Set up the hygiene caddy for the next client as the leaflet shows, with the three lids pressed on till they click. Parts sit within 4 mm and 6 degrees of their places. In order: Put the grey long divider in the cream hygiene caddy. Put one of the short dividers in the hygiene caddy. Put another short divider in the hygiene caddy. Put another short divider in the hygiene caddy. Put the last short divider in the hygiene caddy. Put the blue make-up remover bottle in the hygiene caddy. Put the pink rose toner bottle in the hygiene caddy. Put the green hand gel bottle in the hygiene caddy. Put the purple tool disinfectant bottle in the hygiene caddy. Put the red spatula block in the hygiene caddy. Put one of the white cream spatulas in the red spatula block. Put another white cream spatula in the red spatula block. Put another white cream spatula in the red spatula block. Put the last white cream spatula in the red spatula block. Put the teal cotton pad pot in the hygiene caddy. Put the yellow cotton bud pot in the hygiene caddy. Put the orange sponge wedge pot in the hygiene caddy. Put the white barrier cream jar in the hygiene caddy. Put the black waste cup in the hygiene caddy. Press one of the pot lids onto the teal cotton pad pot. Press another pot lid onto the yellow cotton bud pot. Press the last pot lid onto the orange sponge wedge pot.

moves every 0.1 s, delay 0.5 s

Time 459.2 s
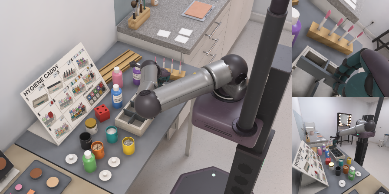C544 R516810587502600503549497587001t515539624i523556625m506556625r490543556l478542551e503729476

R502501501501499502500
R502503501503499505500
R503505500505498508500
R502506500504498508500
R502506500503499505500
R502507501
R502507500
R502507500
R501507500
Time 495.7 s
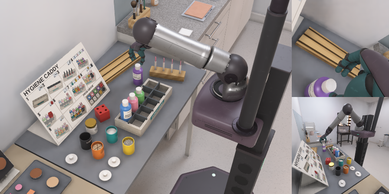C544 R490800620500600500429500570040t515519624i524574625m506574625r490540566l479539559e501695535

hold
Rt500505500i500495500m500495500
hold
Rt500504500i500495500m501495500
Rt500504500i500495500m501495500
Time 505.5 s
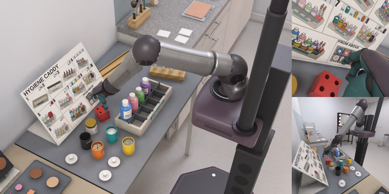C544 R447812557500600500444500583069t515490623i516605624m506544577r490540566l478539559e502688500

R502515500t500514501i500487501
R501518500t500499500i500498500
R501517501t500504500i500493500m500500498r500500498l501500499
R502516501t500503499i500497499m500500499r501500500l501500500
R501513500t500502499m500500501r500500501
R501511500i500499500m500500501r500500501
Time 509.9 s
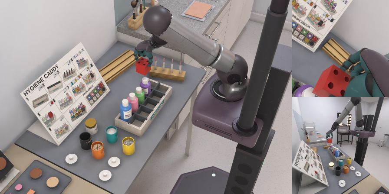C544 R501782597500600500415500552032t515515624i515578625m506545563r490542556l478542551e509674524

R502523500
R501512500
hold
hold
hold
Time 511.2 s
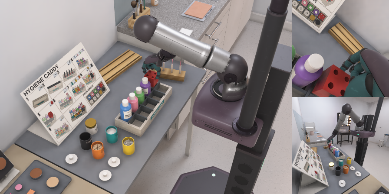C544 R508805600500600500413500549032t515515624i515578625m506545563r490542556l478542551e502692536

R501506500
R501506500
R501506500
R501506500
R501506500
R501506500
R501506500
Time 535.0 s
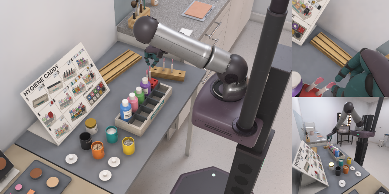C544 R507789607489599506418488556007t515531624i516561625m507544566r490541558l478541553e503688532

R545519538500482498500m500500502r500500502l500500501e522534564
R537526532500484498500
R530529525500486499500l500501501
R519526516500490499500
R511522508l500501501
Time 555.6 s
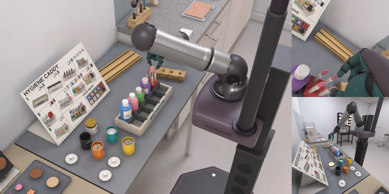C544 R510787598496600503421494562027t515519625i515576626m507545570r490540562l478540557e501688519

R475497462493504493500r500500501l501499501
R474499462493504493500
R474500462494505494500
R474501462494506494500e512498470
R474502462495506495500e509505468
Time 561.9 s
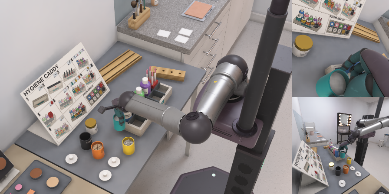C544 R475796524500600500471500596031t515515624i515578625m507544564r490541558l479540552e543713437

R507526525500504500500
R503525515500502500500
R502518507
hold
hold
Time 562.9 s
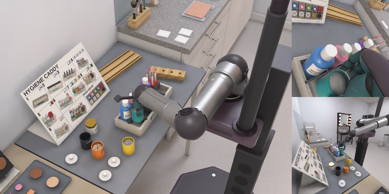C544 R491803539500600500486500599031t515515624i515578625m507545563r490542556l478542551e535714441

R500504502
R500506502e498504500
R501506501
R501506500
R501506500
R501506501
R501506501
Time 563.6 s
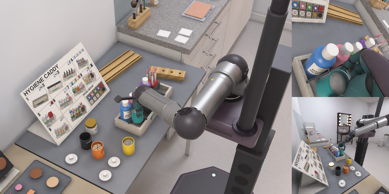C544 R490804539500600499486501599031t515515624i515578625m507545563r490542556l478542551e534714441

R501506501
R501506501
R501506501
R501506501
R501506500
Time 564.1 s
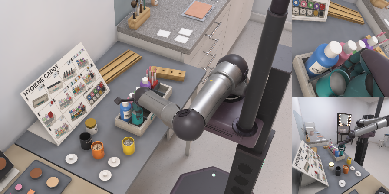C544 R490807539499600499486501599031t515515624i515578625m507545563r490542556l478542551e534716442

R501507500
R501507500
R502507501t499513498i502487498r500501500
R501506501
R501506501
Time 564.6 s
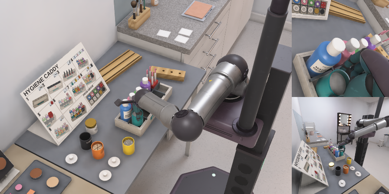C544 R490810539499600499486501599031t515515624i515578625m507545563r490542556l478542551e533718442

R501506500e499507498
R502506500e499508499
R501506500
R501505500
R500504501t502513498
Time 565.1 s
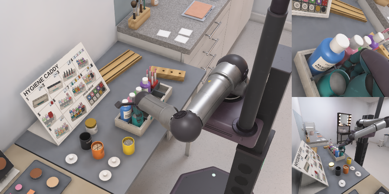C544 R490813539499600499486501599031t514515624i516578625m507545563r490543556l478542551e532719443

R501502501
hold
hold
Rt501507500i500494500
R501500500t499500500i500499500
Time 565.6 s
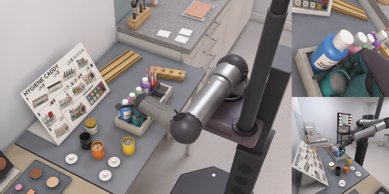C544 R490815539499600499486500599031t514515624i516577625m507545563r490543556l478542551e532721443

R501499500t500498500i500502500
R501497500t500499500i500501500
R501490501t500498500i500502500
R501481500t500496500i500504500m500500501
R501471498500499500500t501495500i500506500m500499505r500498504l500499501e511484493
R502464493500498500500m500498507r500499504l501498505e517480491
R501464481500495500500m500499507r500500505l500499504e528480485
R499468468500493500500t501500500m500500506r500499505l501498504e538483481
R492478455500489500500r500499505l501498503e544490479
R486487448500486500500m500500503r500499503l501499503e544498481
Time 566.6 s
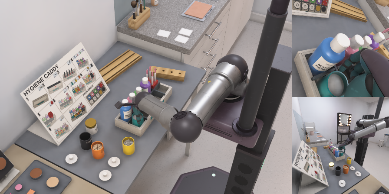C544 R490810539499600499486501599039t514509624i515583625m507544564r490542557l478541551e533718442

R481500445500483500500r500500502
R480511448500481500500
R483521456500482500500l500501501
R487526466500484500500
R492526478500488500500e503510498
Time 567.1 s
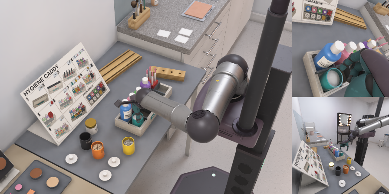C544 R488799525499600500474500597041t515508624i515585625m507543573r490540565l479538558e547712435

R496523489
R499515496
hold
hold
hold
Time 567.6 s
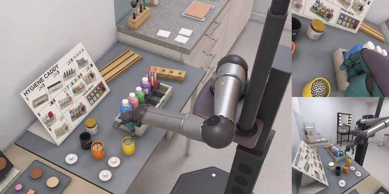C544 R481806507500600500452500588041t515508624i515585625m507543574r490541566l479539559e555714432

hold
R502509501500499500500
R502518502
R502523502
R501522502
R501518500e496513501
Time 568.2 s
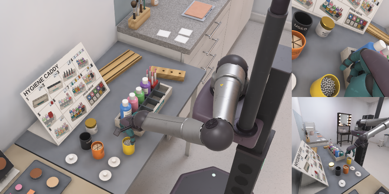C544 R480810506500600500450500586041t515508624i515585625m507543574r490541566l479539559e554716432

R501515500e499514500
R501509501
hold
hold
Rt500505500i500495500
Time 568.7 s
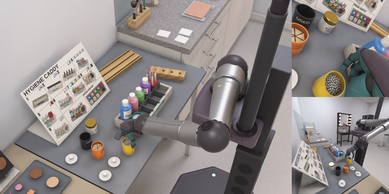C544 R481818506500600500449500586041t515508624i515585625m507543574r490541566l479539559e552720433

hold
Rt500505500i500495500
Rt500504500i500495500
Rt500504500i500495500
Rt500499500i499500500
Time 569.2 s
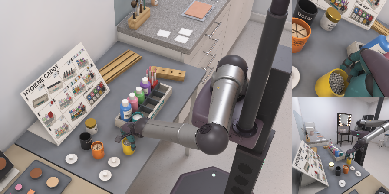C544 R481820506500600500449500586040t515509624i515584625m507543574r490541566l479539559e552722432

Rt500503500i500496500m500500499
Rt501508499i501492499m500500497r500500497l500500498
R500498501t501513499i502488499
R501490501m500500497r500500497l501500497
R501478502500501500500t501513498i501487498m500500497r500500497
R505463509500503500500m500500497l501501498
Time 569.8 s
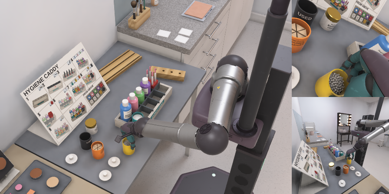C544 R481820506500600500449500586032t515513624i515579625m507543574r490541566l479539559e552722433

R510451517500505500500m500500497r500500497l500501498e507470500
R518446528500507500500m500500497l500500498e504465503
R524446536500509500500m500500497r500501497l500500498e502465505
R528453544500512500500e496469507
R530460551500514500500m500501497r500501498l500501498e487475511
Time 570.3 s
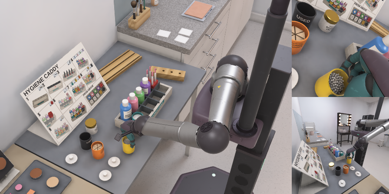C544 R481815507500600500450500586030t515515624i516577625m507543569r490540561l479540555e553718432

R528472558500516500500e473483515
R524483564500517500500r500501498e458489522
R518497567500516500500e445495529
R513509564500514500500e440500535
R509522551500510500500e445508535
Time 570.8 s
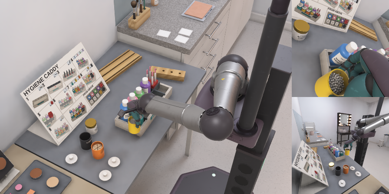C544 R490794522500600500462500593030t515515624i516577625m507544565r490541558l479540552e552703435

R506530536500506500500e457514527
R504531519e472516517
R502527509501502500500
R502517503
hold
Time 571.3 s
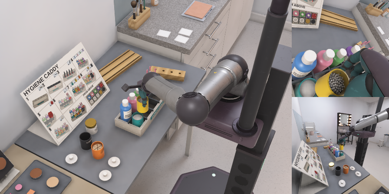C544 R497793548500600499483500599030t515515624i516577625m507544563r490542556l478541551e531700447

hold
hold
hold
R501501501
R502503501
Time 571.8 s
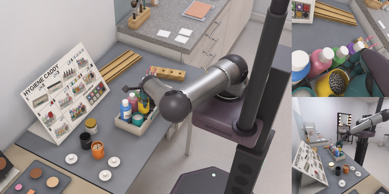C544 R498803552500600500486500599030t515515624i516577625m507544563r490542556l478541551e523706452

R502505501
R502506500
R502506500
R502506500
R502506501
R501506501
R501506501
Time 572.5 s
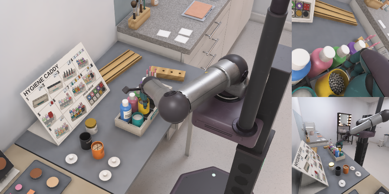C544 R498804553500600500486500599030t515515624i516577625m507544563r490542556l478541551e522707452

R501506500
R501506500
R501506500
R501506501
R501506501
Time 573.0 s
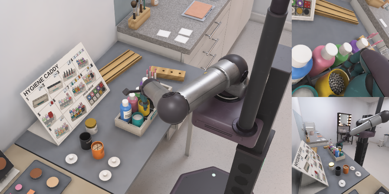C544 R498807553500600500486500599030t515515624i516577625m507544563r490542556l478541551e521709453

R502506501
R502506500
R502506500
R501506500
R501506501
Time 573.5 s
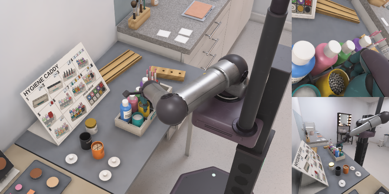C544 R498810552500600500486500599030t515515624i516577625m507544563r490542556l478541551e520711453

R501506501
R502506501
R501506500
R501505500
R501503500
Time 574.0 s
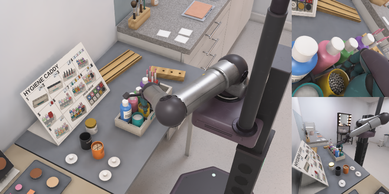C544 R498813552500600500486500599030t515515624i516577625m507544563r490542556l478541551e520713453

hold
hold
Rt500510499i500491499m500501500l500501500
R502500500t500503500i500497500m500501500l500501500
R502499500t500499500i500501500m500499500l500499500
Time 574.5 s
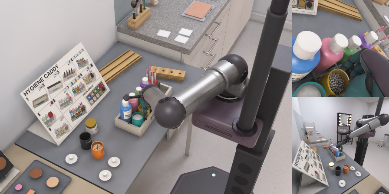C544 R498815552500600500486500599031t515515624i515577625m507544563r490542556l478541551e519715453

R502497500m500499500l500499500e502501499
R501490501t500497500i500502500
R501480499t500496500i500504500
R499469489t500494500i500507500m500499505r500500503l500500503e516472490
R497462477500499500500t500496500m500499507r500499503l501499503e530470480
R493460464500498500500m500499507r500498507l501499506e546480467
R487460456500497500500m500501506r500500504e555493462
R477465452r500500503l500499504e554506464
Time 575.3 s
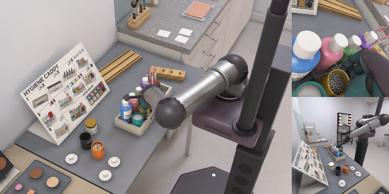C544 R498814552500600500486500599035t515512624i515580625m507544563r490542556l478541551e520713453

R467471452500498500500r500500502l500500502e545513471
R457480455500498500500e529518481
R451487458500497500500r500500502e513520491
R447495460m500500501e501521497
R445501462500497500500r500499502e493522501
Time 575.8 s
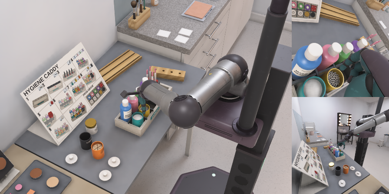C544 R495798540500600500484500599042t515507624i515586625m507543573r490541563l479540557e537706441

R445507462499497500500e489522503
R446513463499496500500e486523505
R449520463499496500500e483527507
R453526464500496501500
R462531469500497501500
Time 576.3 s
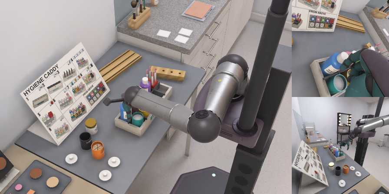C544 R476791522500600501481499598043t515507624i515586625m507544574r490541565l478539559e544714436

R471533476499497501500
R483531485
R491525492
R498516497
hold
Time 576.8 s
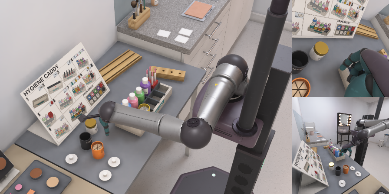C544 R453799506500600501476500597043t515507624i515586625m507544574r491540566l478539559e538725439

hold
hold
hold
R501508500
R501517500
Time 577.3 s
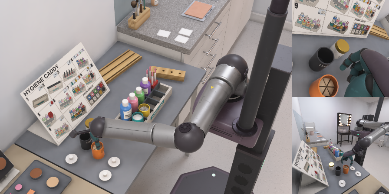C544 R447810501500600500473500596043t515507624i515586625m507544574r491540566l478539559e535731441

R501523501e499517503
R501522501e500519503
R501518501e499515503
R501514500
hold
